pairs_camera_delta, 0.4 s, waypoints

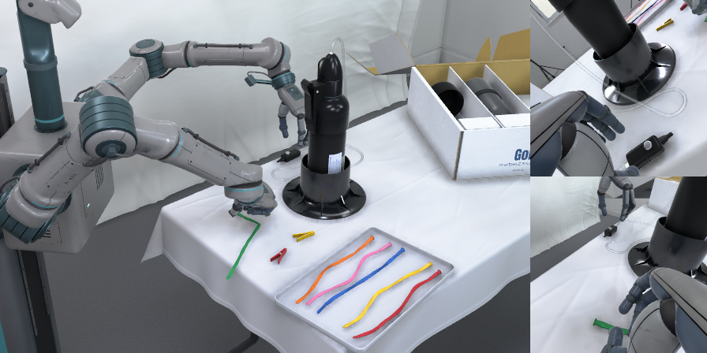R -50 78 1753, -37 59 72, 70 -33 63, 5, tips 17 31 104, 18 65 105, 7 36 87, -9 31 78, -18 32 71. L 75 -102 1986, -3 87 50, -69 -38 62, 43, tips 15 -18 122, 21 -77 123, 4 -77 123, -12 -78 120, -27 -80 107. Camera 1007, 1 -85 -52

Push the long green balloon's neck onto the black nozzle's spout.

R: position x=-19 y=+10 z=+23 rotation rx=+0.5 ry=-5.3 rz=-3.0 grip=+1 thumb thumb_x=+0 thumb_y=+0 thumb_z=-1 index index_x=+0 index_y=+0 index_z=+0 middle middle_x=+0 middle_y=+0 middle_z=-1 ring ring_x=+0 ring_y=+0 ring_z=-1 little little_x=+1 little_y=+0 little_z=+0 | L: position x=+0 y=+0 z=+0 grip=+1 thumb thumb_x=+0 thumb_y=+0 thumb_z=+0 middle middle_x=+0 middle_y=+0 middle_z=+0 ring ring_x=+0 ring_y=+0 ring_z=+0 little little_x=+0 little_y=+0 little_z=+0
